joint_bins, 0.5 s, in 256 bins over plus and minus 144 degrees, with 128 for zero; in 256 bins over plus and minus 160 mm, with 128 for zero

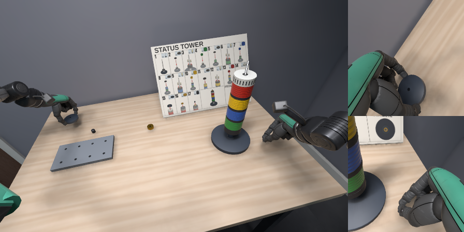R joints 69 42 -71 100 42 -56 73, 593 -66 821, 3 38 -92, 100 -7 0, 0, tips 15 39 123, 17 51 125, 6 44 68, -10 41 61, -21 40 55. L joints 82 95 -93 69 114 -36 -26, 436 690 816, 0 2 -100, -98 -18 0, 35, tips 15 -11 124, 15 -78 125, 6 -43 68, -10 -40 61, -21 -40 55. Torso joints 202. Base. Head 25 33. Camera 158 37 1256, 66 35 -67, 41 -91 -7

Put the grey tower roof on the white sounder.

128 128 128 128 128 128 128 0 128 128 128 128 128 128 128 128 128 128 128 128 128 128 128 134 132 131 149 105 122 155 54 128 128 128 128 128 128 128 128 126 128 128 127 128 127 126 127 128 128 128 128 128
